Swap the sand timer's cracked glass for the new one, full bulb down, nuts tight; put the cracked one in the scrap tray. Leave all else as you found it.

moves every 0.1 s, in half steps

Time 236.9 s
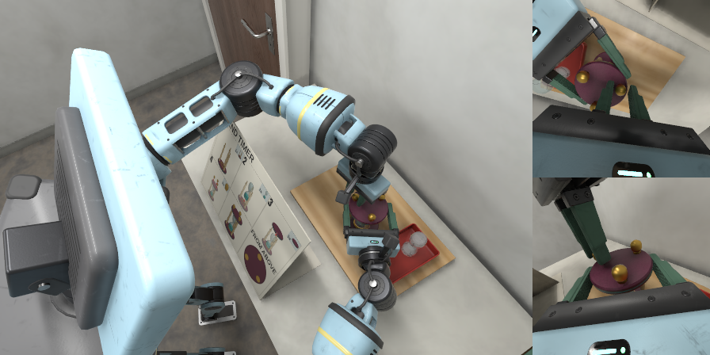C560 R547687331508514599600501491095e488684221 L538683333500600500431500572026e475628377

L500498500500390500500
L500500500500388500500
L500500500500396500483
L500500500500472500500
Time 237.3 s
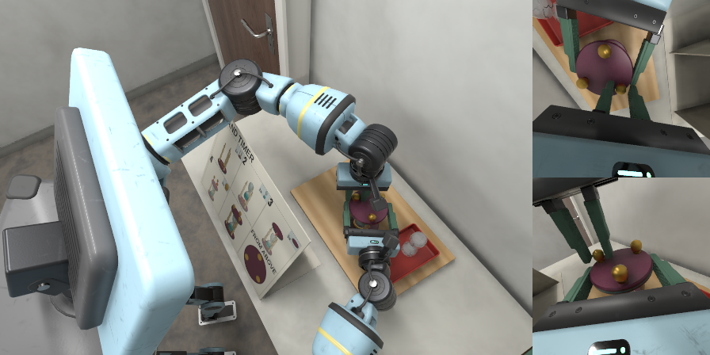C560 R547687331508514599600501491095e488684221 L538683333500600500400500498026e475627377

L500500500500562500500e500500500
L498500499500606500500
L498500499500614500500
L498500499500614500500
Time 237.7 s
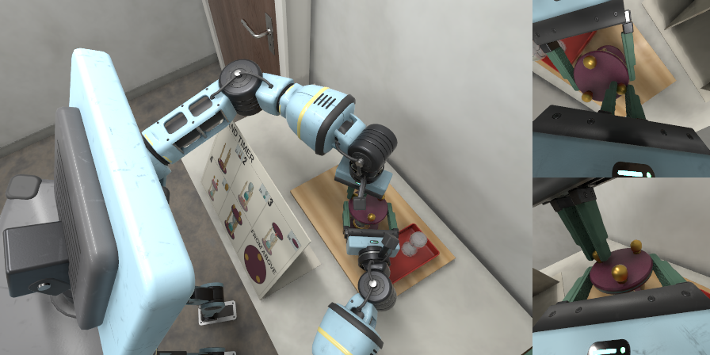C560 R546687331508514599600501492095e488684220 L538683333501600500418500557016e475628377

L498500499499614502500
L498500499499612502500e499506502
L500500500499612502500
L498500499499612502500
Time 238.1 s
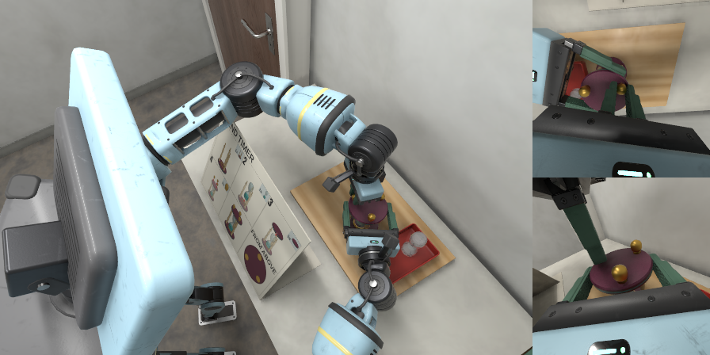C560 R547687331508514599600501492095e488684221 L538683333500600500490500600016e475630377

L498500499500612500500
L498500499498612499500e498502504
L498500499497612501500
L498500499499612502500
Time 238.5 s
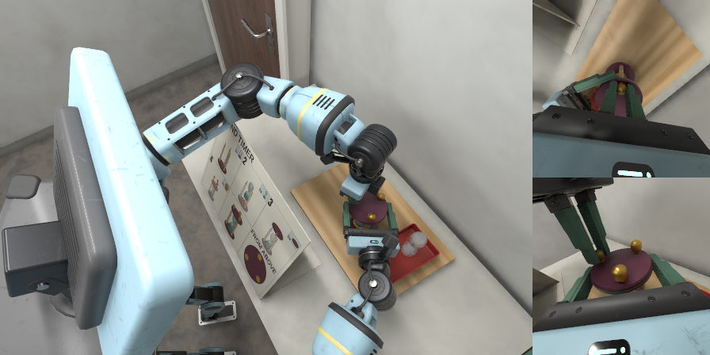C560 R546687331508514599600501492095e488684221 L538683333501600500568500573016e475631378

L500500500499612502500
L500500500499612502500
L498500499499612502500
L498500499500612500500e500498500
